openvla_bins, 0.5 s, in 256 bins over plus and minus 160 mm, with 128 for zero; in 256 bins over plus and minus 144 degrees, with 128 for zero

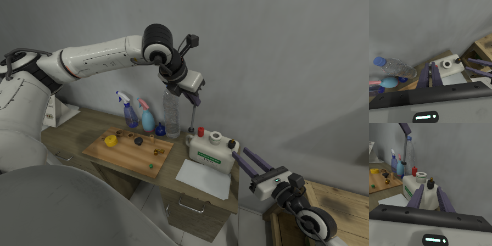R 222 119 535, -35 -46 82, 94 -23 27, 43. L 42 -81 511, 38 31 87, 78 41 -48, 9. Base. Head 36 40. Camera 594, 0 -77 -64

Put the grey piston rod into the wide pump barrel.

128 128 128 128 128 128 86 200 133 113 132 135 129 0 128 128 128 128 128
